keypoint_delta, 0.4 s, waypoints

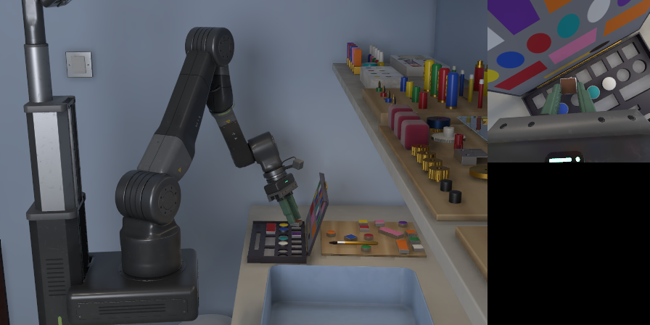R 135 663 1898, 37 91 -18, -47 2 -88, 27. Base. Camera 731, 0 25 97, 100 2 0

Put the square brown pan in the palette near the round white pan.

R491500408489501505525499548 B500500500
